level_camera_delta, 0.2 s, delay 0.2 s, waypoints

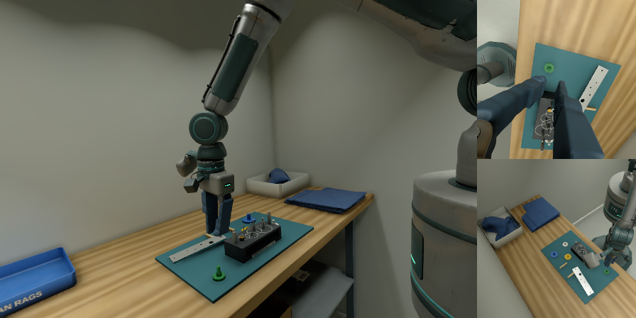R -80 238 547, -6 100 7, -67 -9 74, 20. Base. Camera 370, -1 13 99, 100 8 0

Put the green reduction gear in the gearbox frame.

R500540500 B500500500
